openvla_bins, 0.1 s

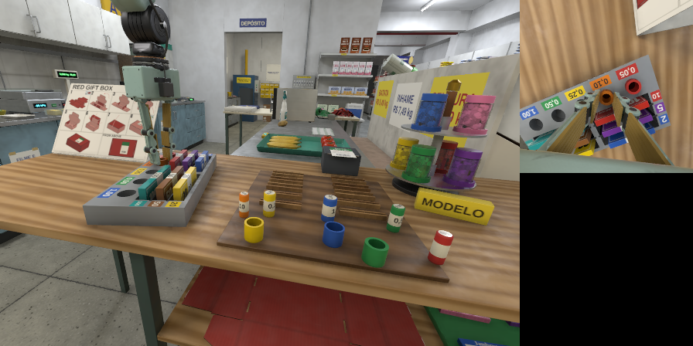R -298 -55 704, -4 94 34, 50 -28 82, 32. Camera 275, 4 -94 -34

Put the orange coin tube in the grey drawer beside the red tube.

128 129 128 129 128 128 1
